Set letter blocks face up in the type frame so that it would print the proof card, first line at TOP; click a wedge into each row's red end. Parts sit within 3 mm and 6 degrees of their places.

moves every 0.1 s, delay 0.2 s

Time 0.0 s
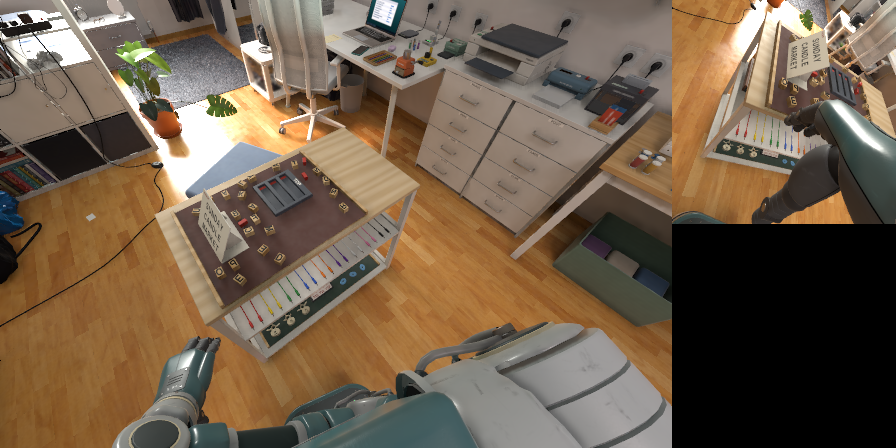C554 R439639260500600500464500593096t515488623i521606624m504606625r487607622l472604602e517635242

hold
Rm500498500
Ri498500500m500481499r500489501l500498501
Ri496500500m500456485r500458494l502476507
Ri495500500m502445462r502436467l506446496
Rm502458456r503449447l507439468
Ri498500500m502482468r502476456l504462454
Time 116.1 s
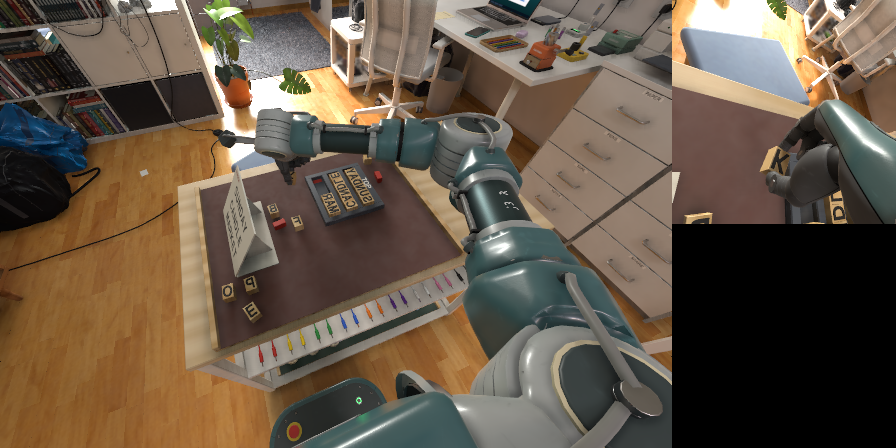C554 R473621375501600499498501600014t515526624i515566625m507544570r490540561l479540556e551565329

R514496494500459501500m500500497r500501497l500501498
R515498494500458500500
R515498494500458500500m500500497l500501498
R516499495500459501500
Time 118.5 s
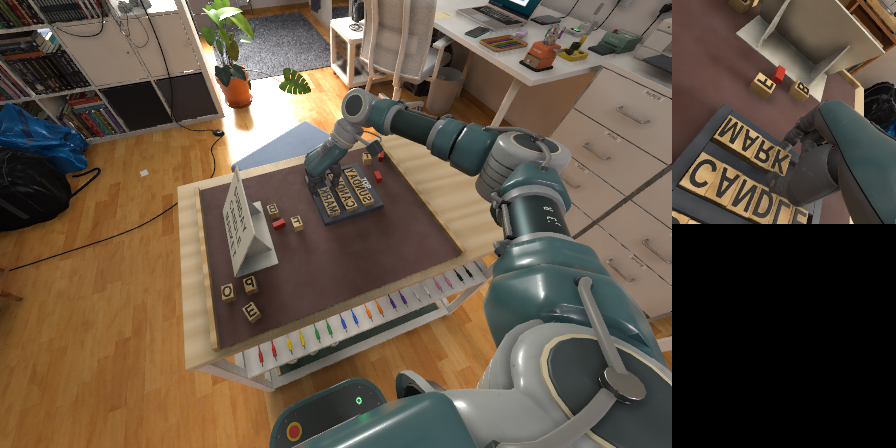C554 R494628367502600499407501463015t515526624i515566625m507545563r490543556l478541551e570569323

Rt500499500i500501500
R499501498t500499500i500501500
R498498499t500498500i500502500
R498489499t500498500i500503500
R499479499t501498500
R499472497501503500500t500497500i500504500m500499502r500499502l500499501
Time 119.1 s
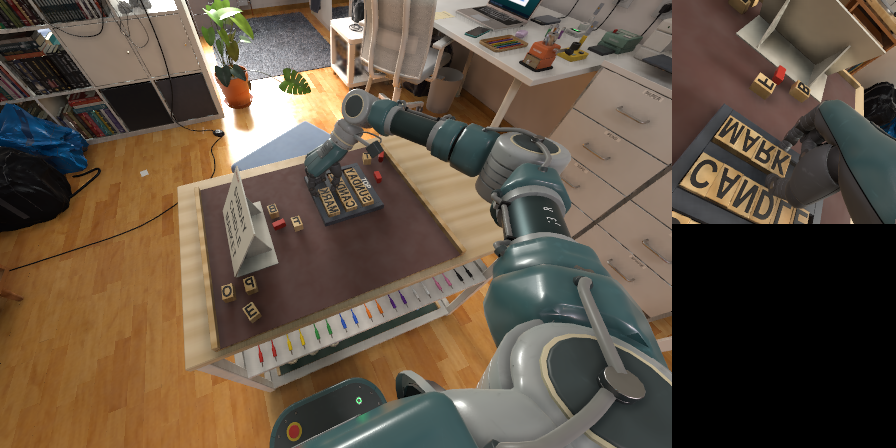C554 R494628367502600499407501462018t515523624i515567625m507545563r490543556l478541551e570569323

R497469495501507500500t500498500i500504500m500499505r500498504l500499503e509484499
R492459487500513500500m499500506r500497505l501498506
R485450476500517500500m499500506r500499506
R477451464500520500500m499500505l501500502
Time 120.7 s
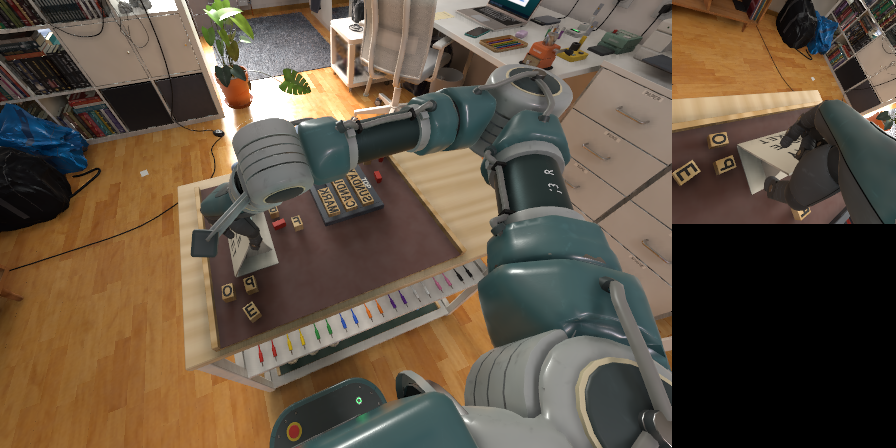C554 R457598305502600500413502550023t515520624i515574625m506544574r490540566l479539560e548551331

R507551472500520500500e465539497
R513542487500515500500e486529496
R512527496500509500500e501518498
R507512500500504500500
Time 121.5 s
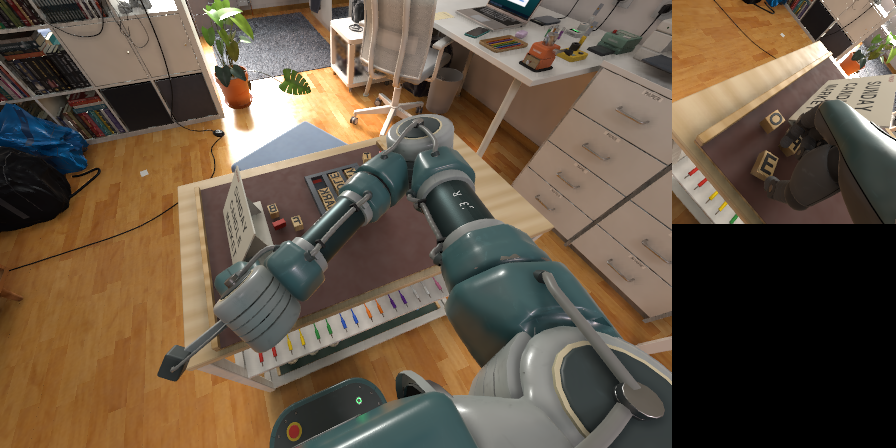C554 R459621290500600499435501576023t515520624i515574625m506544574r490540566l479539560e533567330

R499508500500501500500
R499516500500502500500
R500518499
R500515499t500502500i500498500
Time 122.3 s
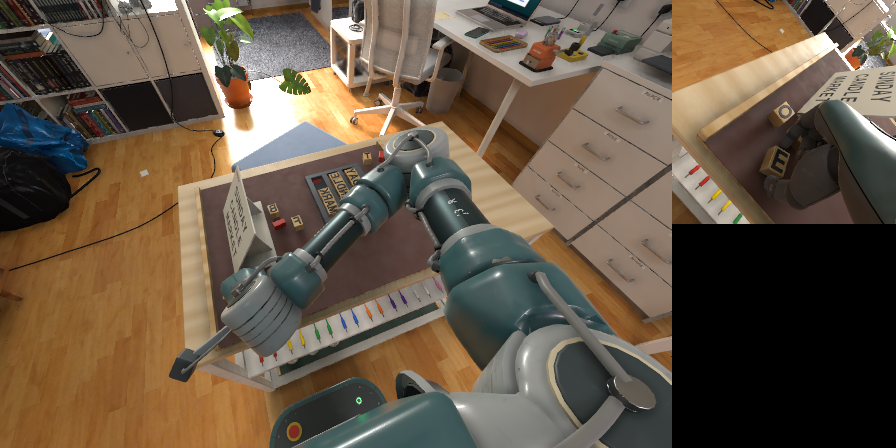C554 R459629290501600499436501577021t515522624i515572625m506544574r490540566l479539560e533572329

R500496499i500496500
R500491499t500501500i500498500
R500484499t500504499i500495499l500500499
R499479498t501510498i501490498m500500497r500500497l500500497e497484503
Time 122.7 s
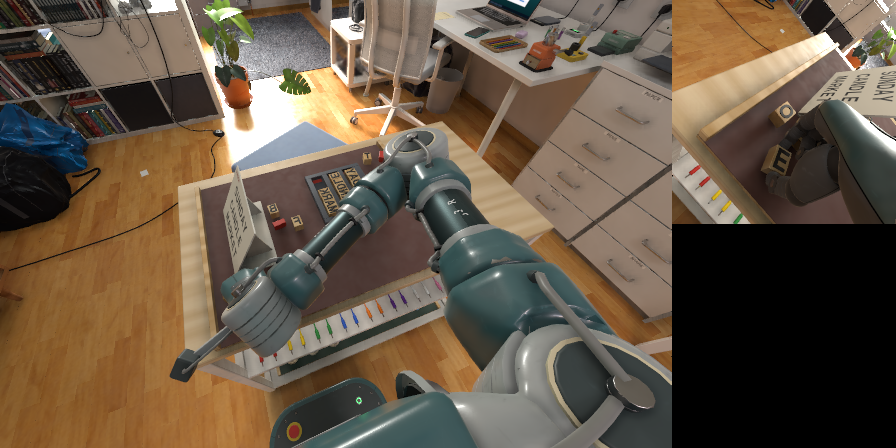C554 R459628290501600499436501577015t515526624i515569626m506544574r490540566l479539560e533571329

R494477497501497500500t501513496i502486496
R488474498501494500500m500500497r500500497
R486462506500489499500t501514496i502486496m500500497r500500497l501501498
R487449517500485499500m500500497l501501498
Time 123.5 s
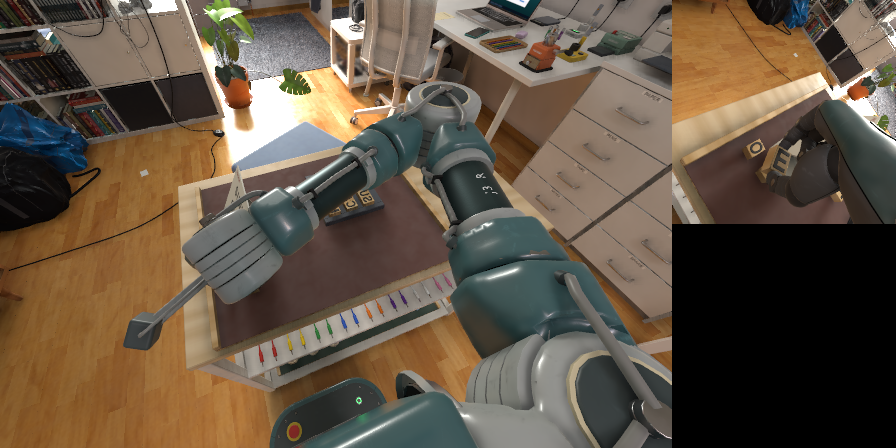C554 R454603297502600500422501562013t515527624i515567625m506544568r490540561l479540555e539554332

R523474556501482500500e554492485
R525479557500482500500e545499485
R528486558500482500500m500501498r499501499l500501499e536505486
R529493558500482500500e528506488
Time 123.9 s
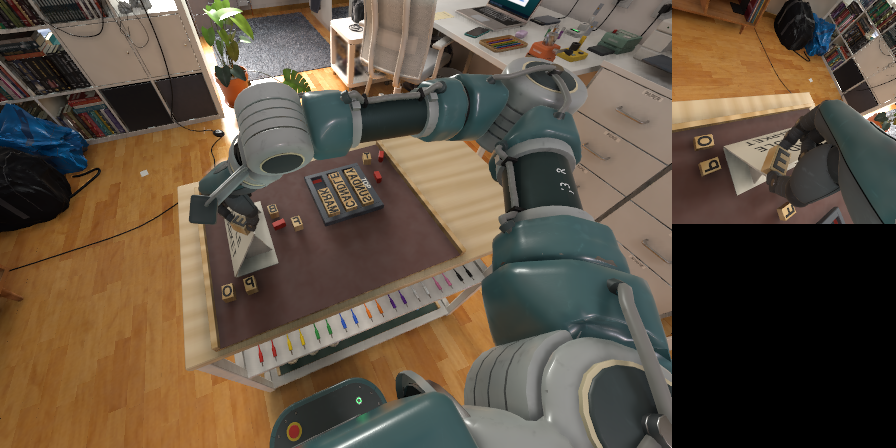C554 R463588321501600500407501538013t515527624i515567625m506544564r491541557l479540552e568548326

R530500558501482500500
R531505557501482500500r500502499l500501499
R530516555501481500500
R529525552501481500500
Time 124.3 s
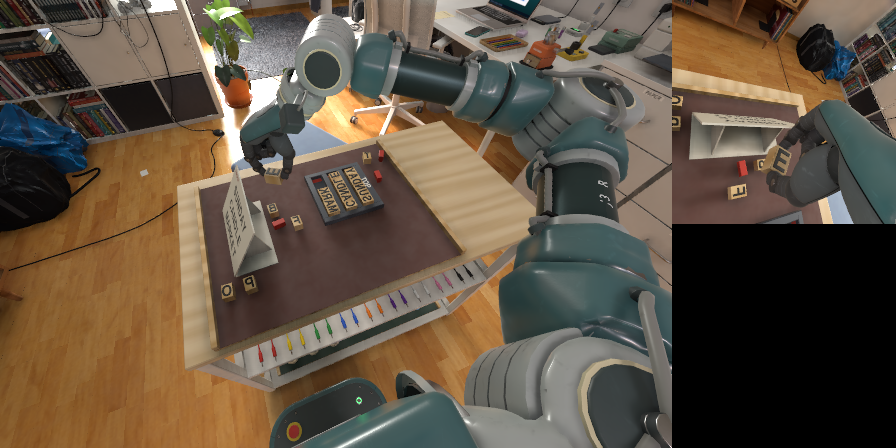C554 R474585343501600499401501517014t515527624i515567625m506545563r490541557l478541552e575549322

R526537546501482500500
R522546538501482499500
R516556527501482499500e482521506
R510558518501483500500
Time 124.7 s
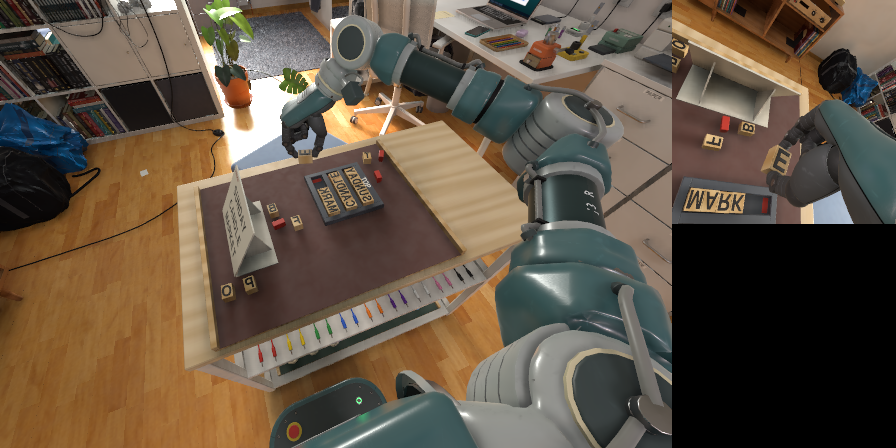C554 R486595364500600499400500491014t515527624i515567625m506545563r490543556l478542551e574556323

R506547509501486500500
R502531503501491500500
R500513500501496500500
hold
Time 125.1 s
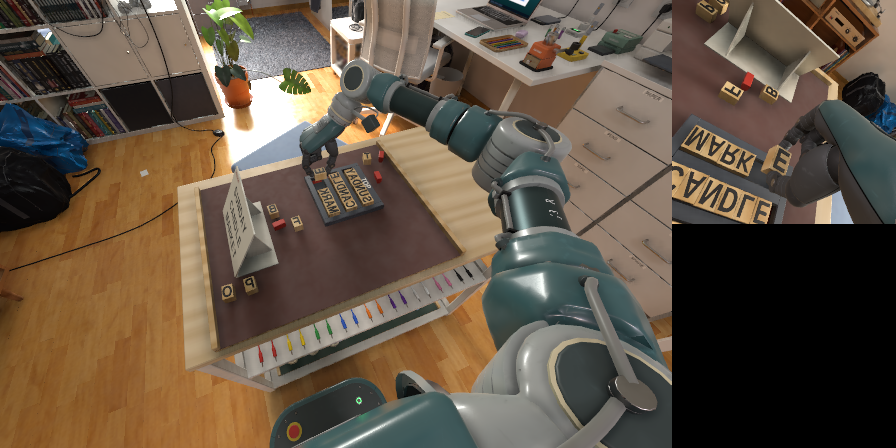C555 R492618373501600499405500468014t515527624i515567625m506545563r490543556l478542551e567566324

hold
hold
hold
R500505498
R500511498
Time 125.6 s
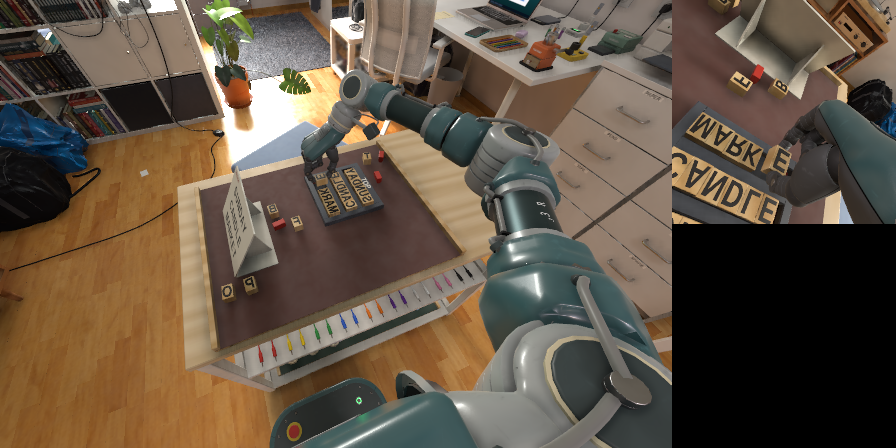C554 R492621373501600499406500465014t515527624i515567625m506545563r490543556l478542551e566567325

R500514498500500499500
R500512498
R500509496
R501506495
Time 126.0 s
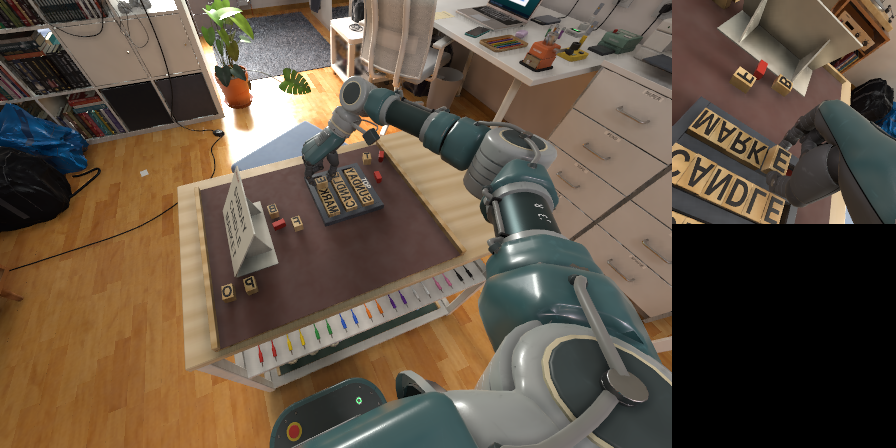C554 R492625373501600499406501465014t515527624i515567625m506545563r490543556l478542551e565569324

hold
R500501498t501511498i501490498
R500501498t501503499i501496499
R500501499t500499500i501500500
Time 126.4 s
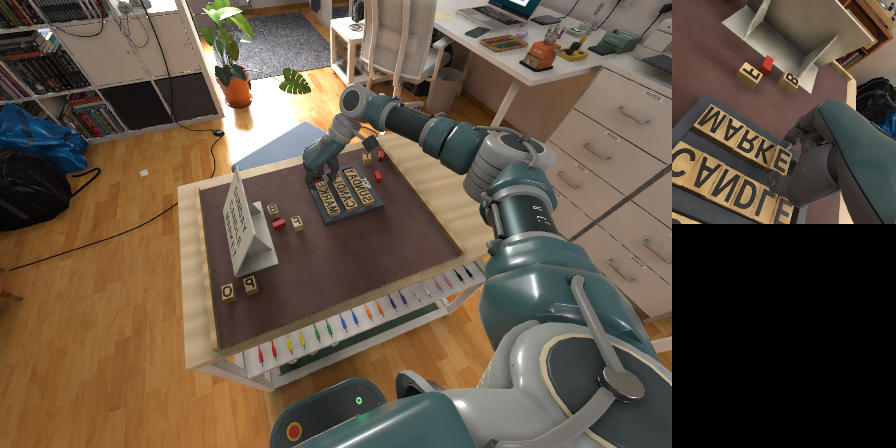C554 R492628372501600499406501465014t515527624i515567625m506545563r490543556l478542551e566570324

R499500499t500498500i500501500
R499497499i500502500
R499488499t501498500
R500480500500502500500i500502500e503489501
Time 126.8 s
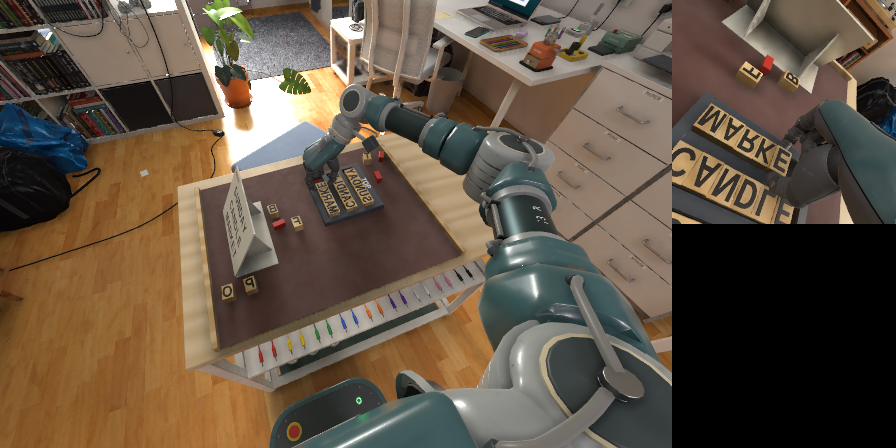C554 R492628372501600499406501465016t514525624i515568625m506545563r490543556l478542551e566571324

R503481503500507500500t500497500i500502500m500500501r500500501l500500501
R508489507499514500500t500497500i500503500m500499505r500498504l501498503
R515494514498524499500m500500506r500499504l501497504
R520494519496533499500m500500506r500498506l500499504
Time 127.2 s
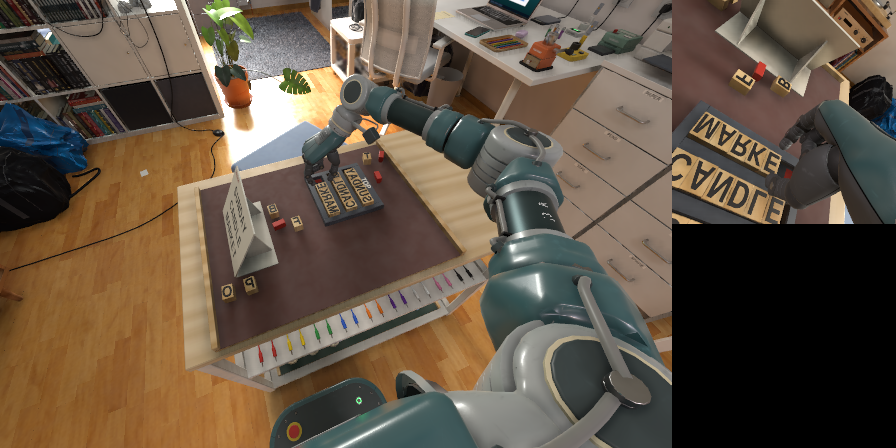C554 R493622373501600499405501469019t515523624i515571625m506545563r490543556l478542551e567567324

R523494522496538500500i500501500m500500506r500499505l500499502
R524494523496539501500m500499505r500500504l500500502e522492490
R524496523496539501500r500500502e520491490
R524497523496539502500m500500502r500500502l500500502e517493491
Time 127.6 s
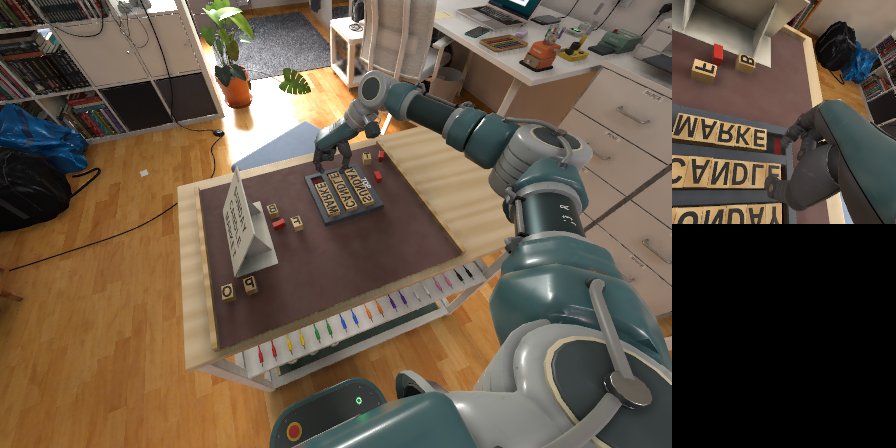C554 R500620380501600494401502510022t515521624i515573625m506544570r490540562l478540556e575566321

R524499522497539502500e515494492
R524501522497539503500r500500502l500500502e513493493
R524502521497538503500l501500501
R524503521498539504500l501500501
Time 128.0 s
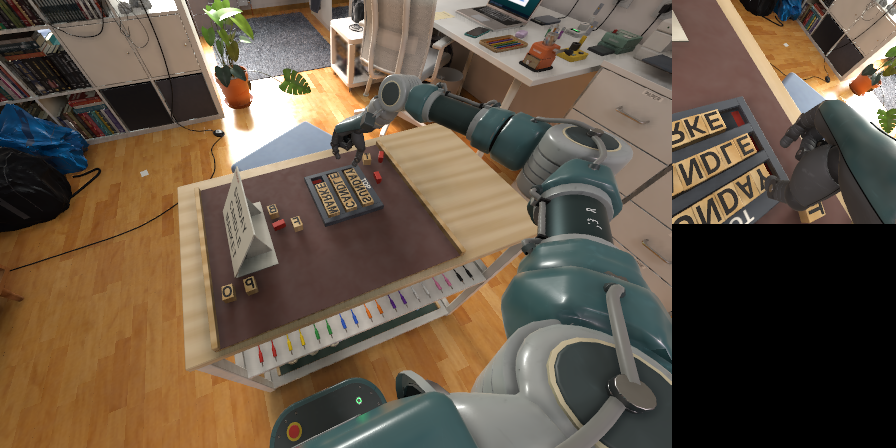C554 R510620390494599490421502561022t515521624i515573625m506544574r490540565l478540558e582562317

R524504521498539504500
R523504520499537504500
R518503515499529503500
R511502509500519502500
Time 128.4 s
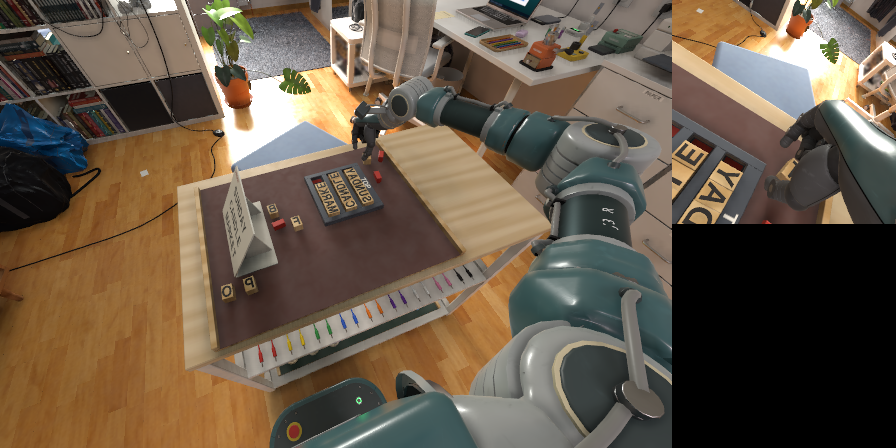C554 R520621399484598492465502593022t515521624i515573625m506544574r490540566l479540559e586560315

R504500503500509501500
R501500500500503500500
hold
hold
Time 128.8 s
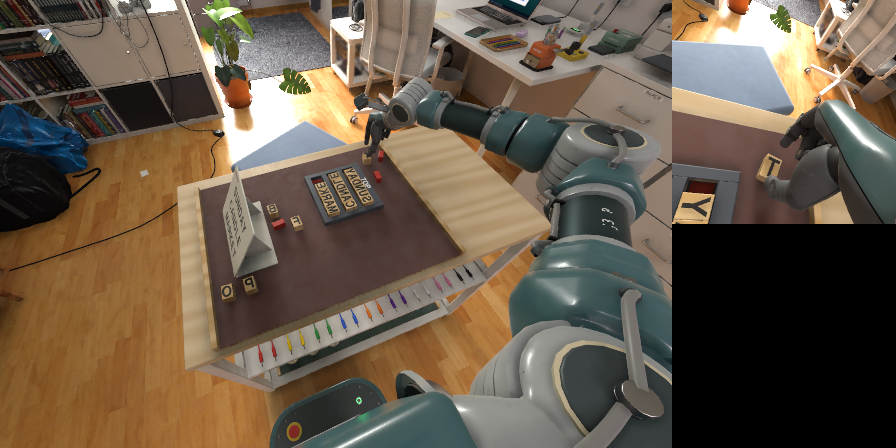C554 R525622404479598497494502600022t515521624i515573625m506544574r490541566l479540559e586560315

R499508498501500499500
R499516498
R499518498
R499513498501500500500t500501500i500498500
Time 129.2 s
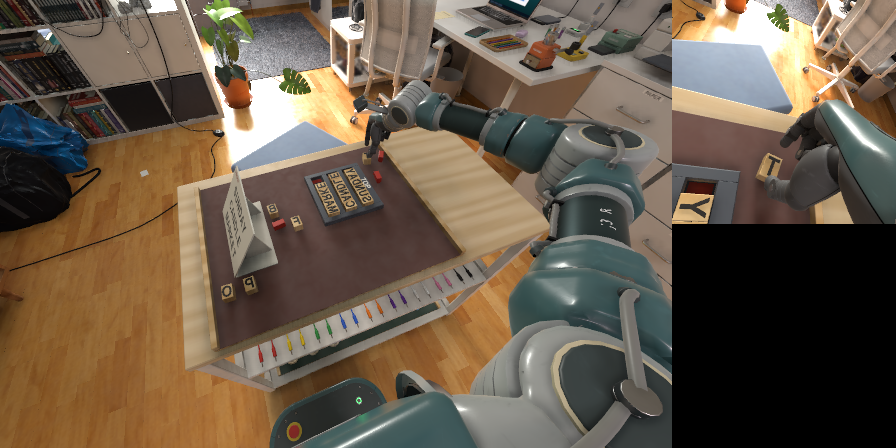C554 R526625404480598498494501600022t515521624i515573625m506544574r490541566l479540559e586562315

R499508498t500504500i500496500
R499504498i500496500
R500501499i500496500
R500499499t500503500i500496500
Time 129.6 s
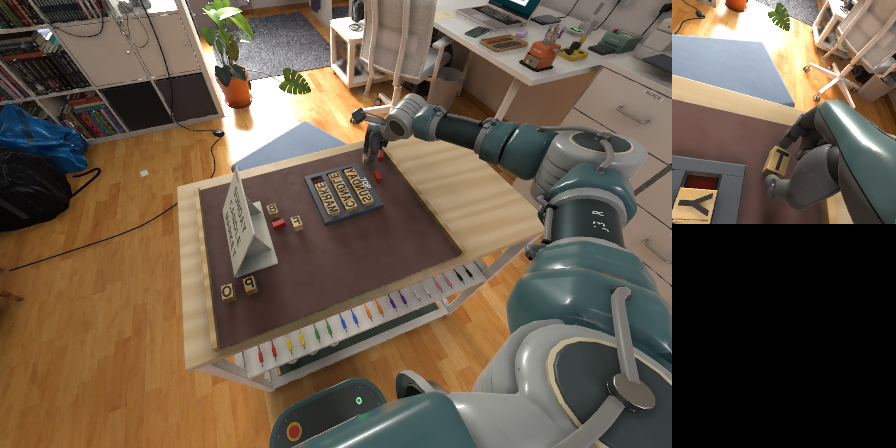C554 R525629404480598498494500600019t515523624i515571625m506544574r490541566l479540559e585563315

R500495499i500496500
R500490499t500503500i500496500
R499483499i500496499r500500499
R498479498500501500500t501508498i501491497m500500497r500500497l500500498e501489501
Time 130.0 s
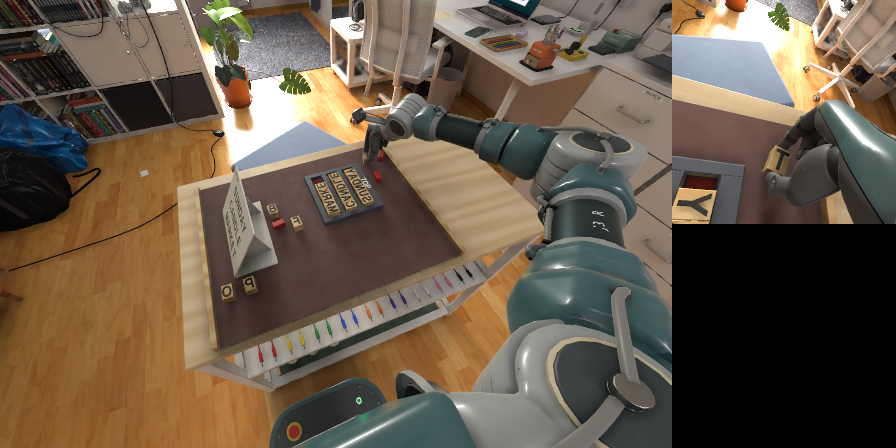C554 R526629404480598499494500600016t515525624i515568626m506544574r490541566l479540559e585563315

R493482494500506500500t501513497i502487496e500491501
R487488489500513500500m500500497r500500497l501500497
R476491480499523500500t501514497i502488497m500500497r500500497
R467490474499532500500m500500497r500500497l501501498
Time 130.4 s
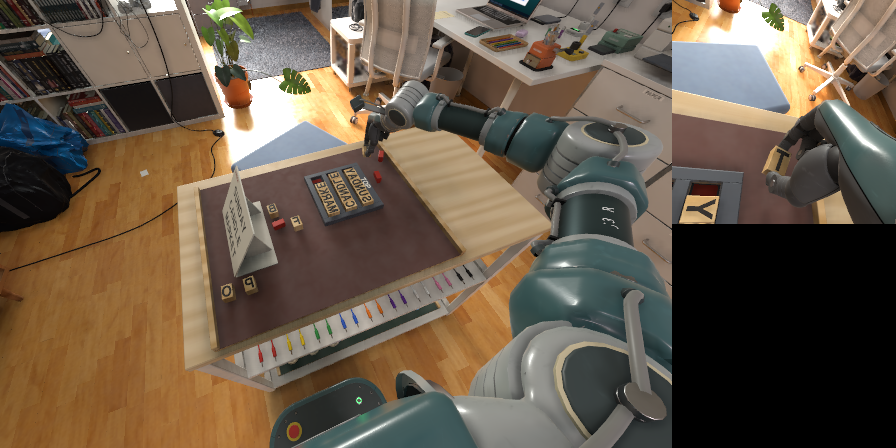C554 R524622403480598500500500600014t515526624i515566625m506544571r490540564l479540557e586560315

R462491472500537499500m500500497r500500497l500500498
R462494471501538499500i501487497m500500497r500500497l500500498e460501522
R462498471501538499500
R462501471500538499500m500500497r500501497l500501498
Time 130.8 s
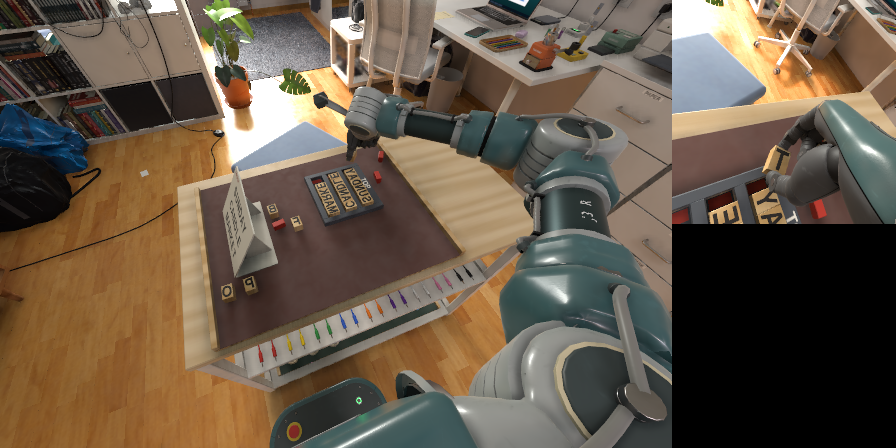C554 R509618392483598510549500587013t515527624i516567625m507544568r490540560l479540554e575560322

R461504471499538500500
R463506471499537500500m500500497l500501498
R471506477499528499500m500501498r499501499
R481504485499518499500
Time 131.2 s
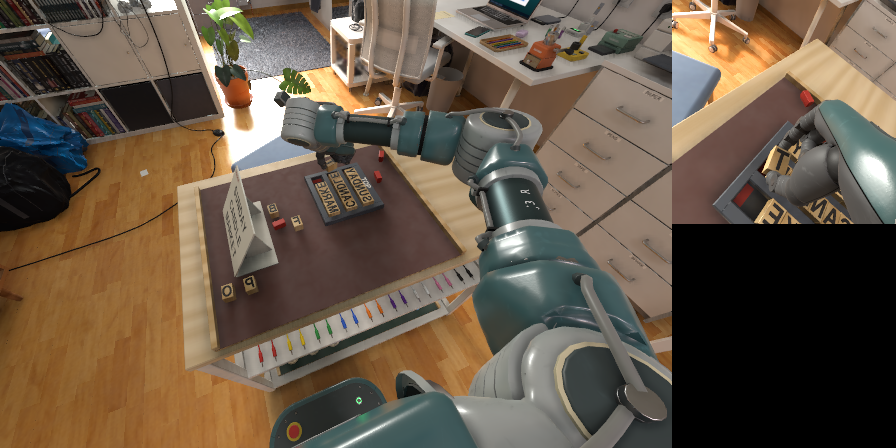C554 R496619383489598517583499555013t515527624i515567625m507544565r490541557l479541552e559563328

R492501493500509500500
Rr500501499l500501499
hold
hold
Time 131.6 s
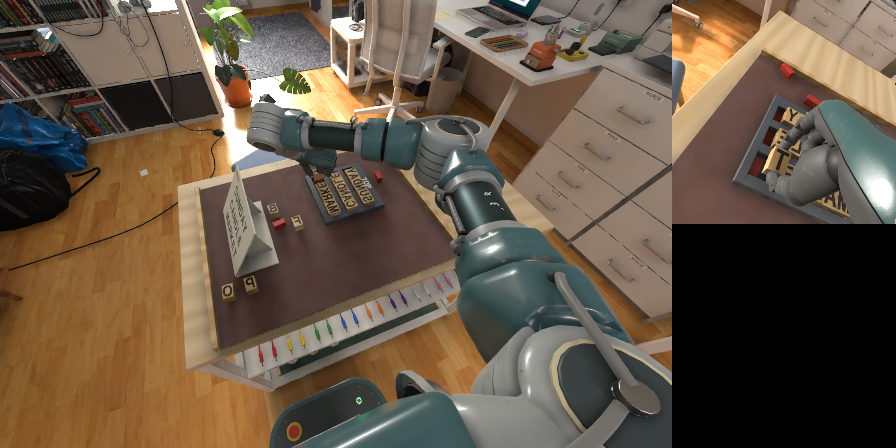C554 R490620378494598519594499535014t515527624i515566625m507545563r490542557l478541551e545567330

R499506499500499500500e499500500
R499512499e500503499
R499515499500499500500e499505499
R500513498
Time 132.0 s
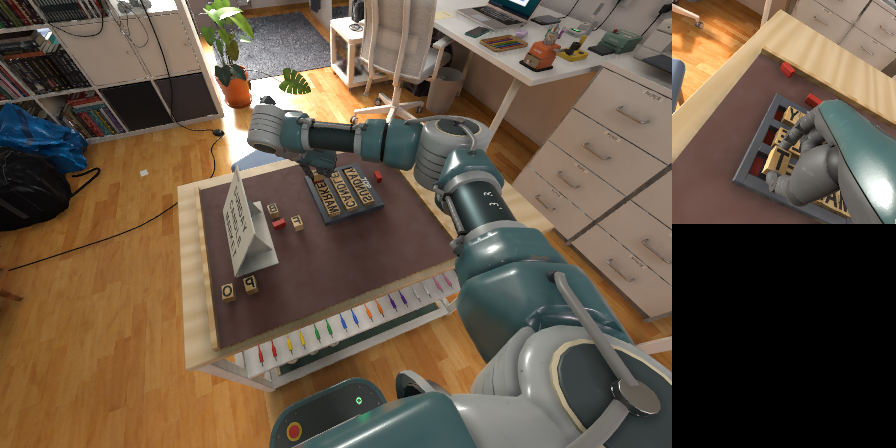C554 R490622378494598519594499535014t515527624i515566625m507545563r490542556l478542551e545567330

R500509496
R501506495
R501503496
hold
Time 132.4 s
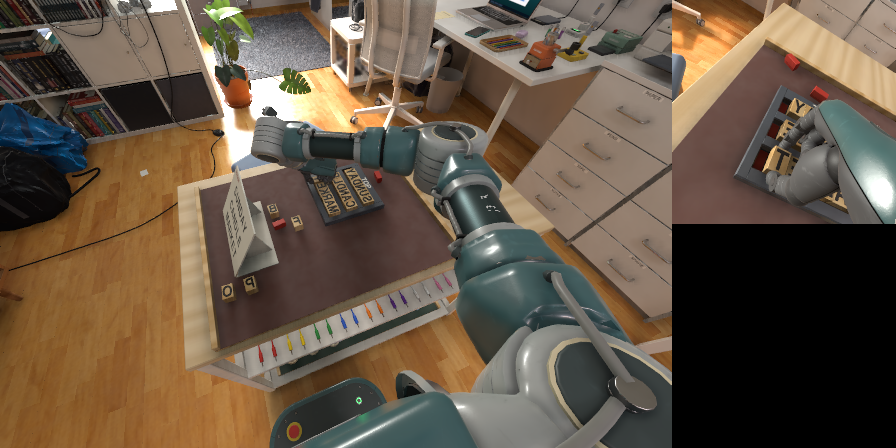C554 R490627377494598519593499536014t515527624i515567625m507545563r490542556l478542551e544569329

hold
Rt500510497i502490497
R500500499t500503499i501497499
R499501499t500499500i500501500
R499500499t500499500i499501500
R498497499t500498500i500502500
R498489499t500497500i500502500
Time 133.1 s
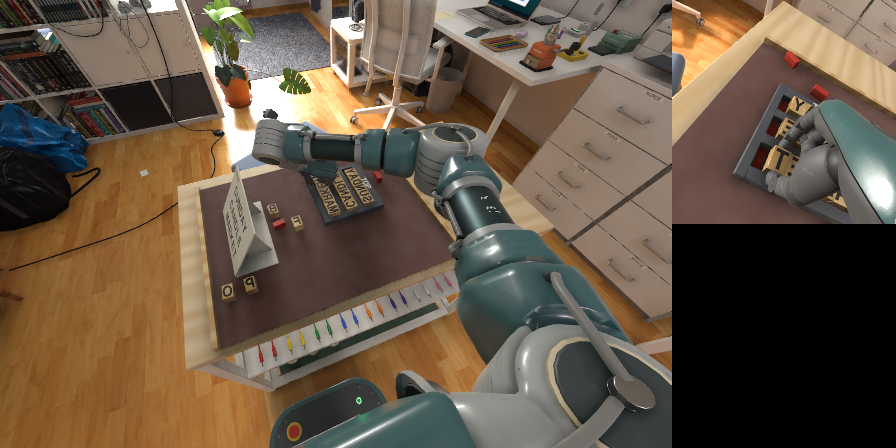C554 R490628377494598519593499536015t516526624i515568625m507545563r490542556l478542551e545570329

R500480500500499500500t500497500i500502500
R507481501499493500500t500496500i500504500m500499504r500500503l500498503
R516489502498485499500i500503500m500498507r500499504
R528493505497474498500m500498508r500497504l501498506
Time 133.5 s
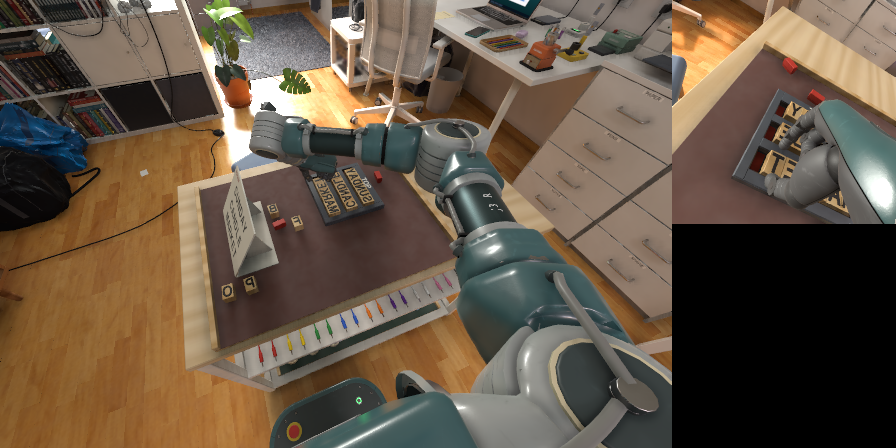C554 R490623377494598518593499537020t515523624i515571625m507545563r490542556l478542551e545568329

R537493507496464497500m500500506r500499505l500500504e559483488
R542493507496459496500m500501504l500500502e564482482
R542495507496458495500r500500504l500500502e563485476
R541499507497458494500m500500502r500500502e558490472
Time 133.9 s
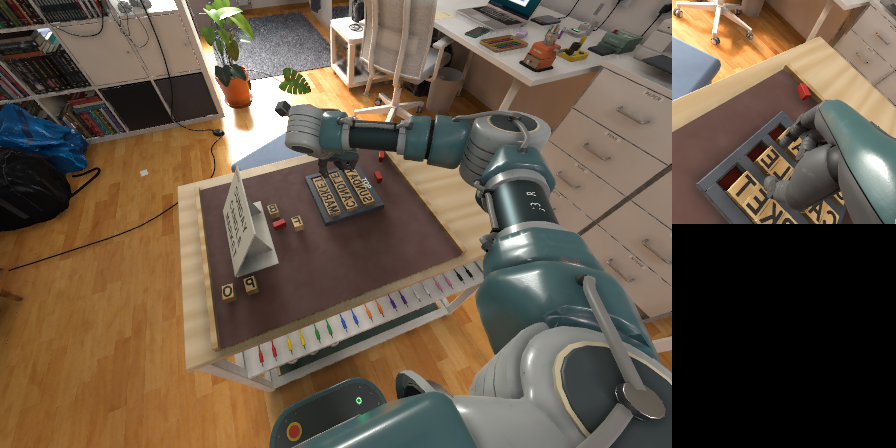C554 R503620379491599510571500571022t515521624i515573625m507543572r490540562l478540556e562563327

R541501507498457494500r500500502
R541504506499457494500r500500502l501500501
R540505506500460495500
R530504505500469496500l500500501
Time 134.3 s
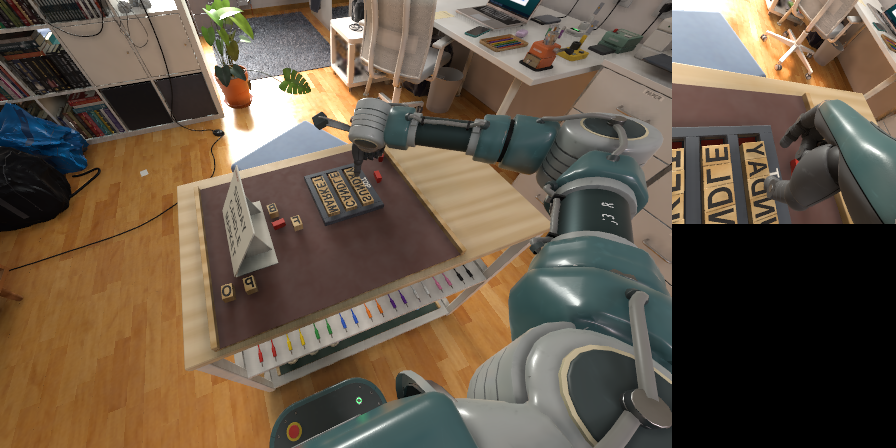C554 R522620382497600500510500599023t515520624i515573625m507543574r490541565l478540558e590557313

R519503503501480497500
R508501501501490498500l500499501
hold
hold
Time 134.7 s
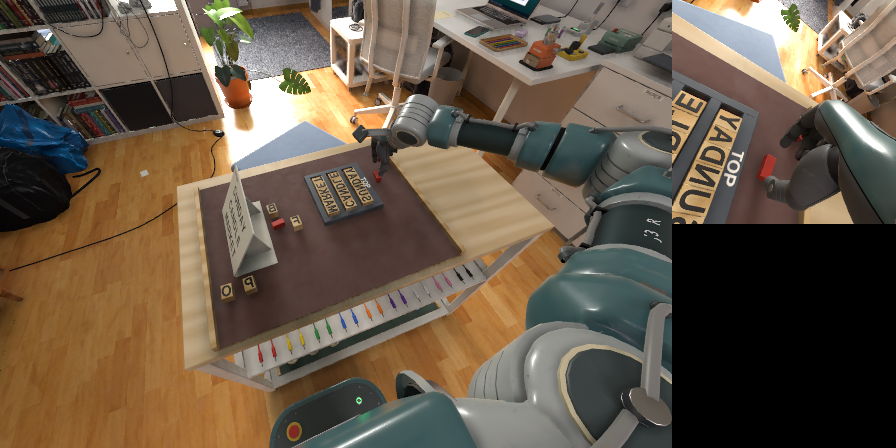C554 R531622384501600500478501598023t515520624i515573625m507543574r490540566l478540559e597557306

hold
R499508498
R499517498499500501500
R499519498
R500514499t500502500i500497500e498500502
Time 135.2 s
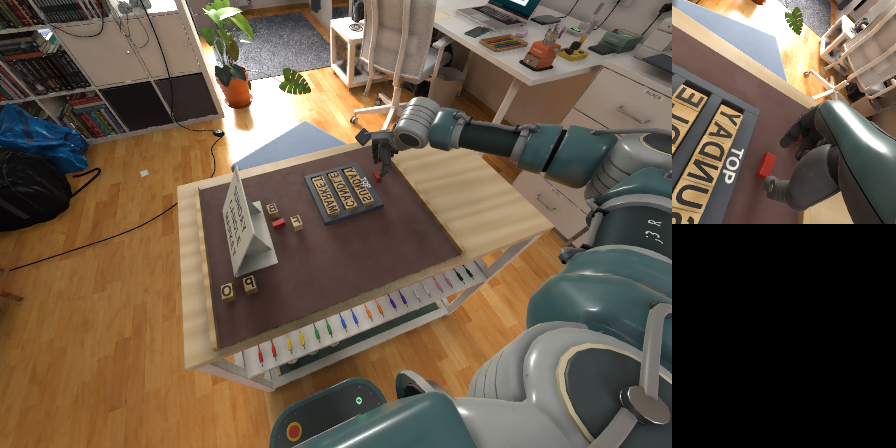C554 R531625384501600499478501598023t515520624i515573625m507543574r490540566l478539560e597558306

R499508499t500504500i500495500e498498502
R499503499i500495500e499499501
R499501499t500503500i500495500e500501500
Rt500503500i500496500e500501500
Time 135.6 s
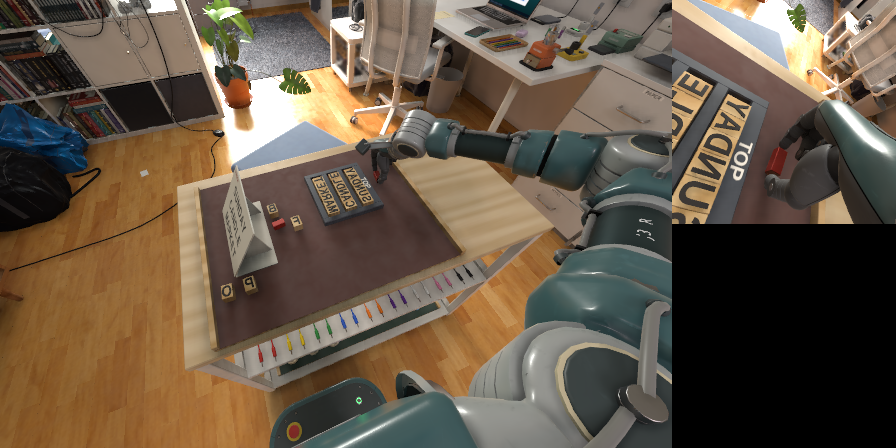C554 R531629384500600499478501598019t515523624i515570625m507543574r490540566l478539560e596558307

R500495499
R499490499t500502500i500497499
R499483499t500507499i501491498m500500498r500500498l501501498
R499480499500501500500t501512497i502486496m500500497r500500497
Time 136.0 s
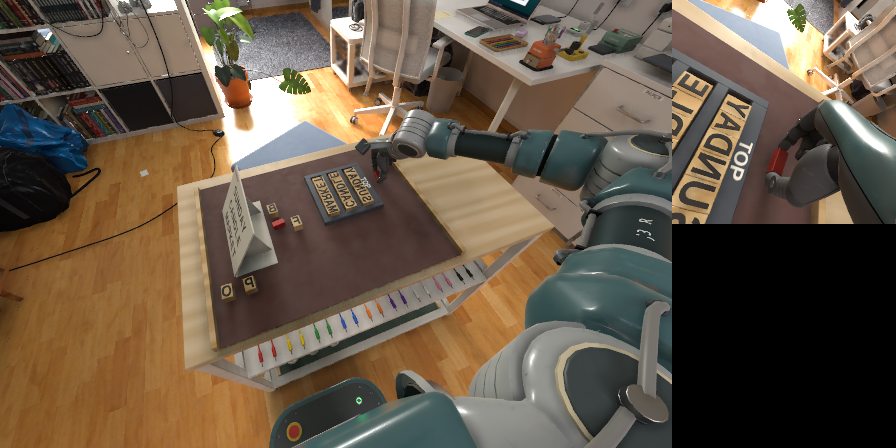C554 R531628384500600499478501598016t516525624i515567626m507543574r490540566l478539560e596558307

R497483499500507500500t501513496m500500497l501500497
R492489501500514500500t501515496i502486496m500500497r500500497l500500498
R485492503500526499500m500500497r500500497l500500498
R480492504500536499500m500500497r500500497l501500498
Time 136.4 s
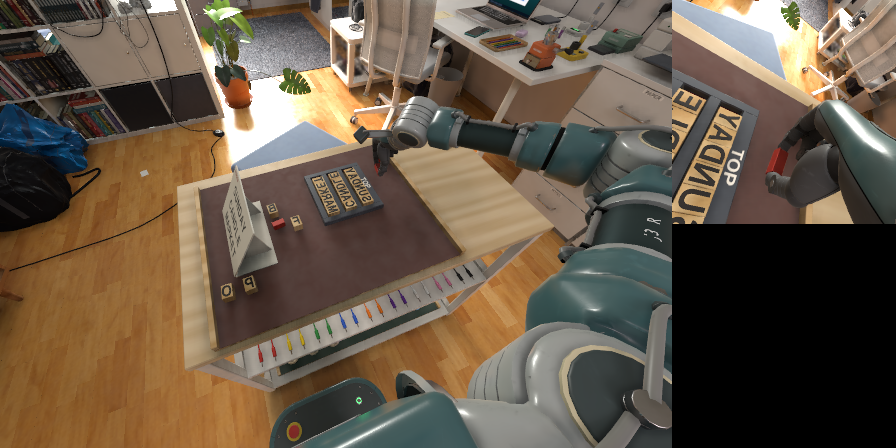C554 R530622384500600499484501599014t516525624i515565625m507543571r490540564l479539557e596556307

R477492505501542500500t501514497m500500497r500500497l501501498
R477494505501543500500e454502530
R477497505500543499500m500500497r500501497l500500498e448503529
R477499505500543499500e444506526
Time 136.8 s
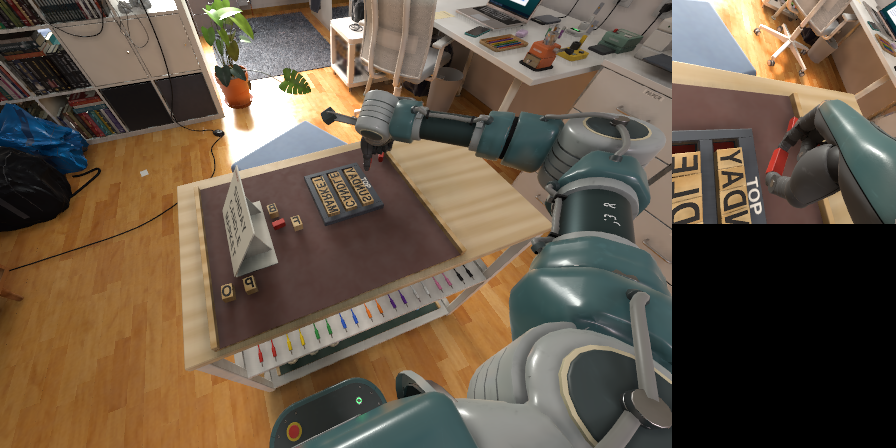C554 R523619386500600499534501594014t515526624i515565625m507543567r490540560l479540554e585558316

R477503505500543500500m500500497r500501497l500500498e442507522
R479504505500541500500
R484503503500531499500
R489502501500520499500m500501499r499501499l500501499
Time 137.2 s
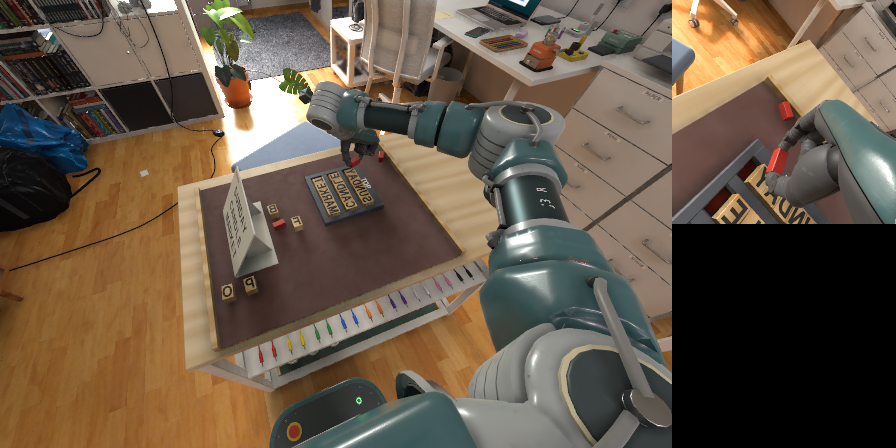C554 R514620389500600500582500558014t515526624i515565625m507543564r490541557l479540552e564560326

R495500499500509500500
R499499499500503500500
hold
hold
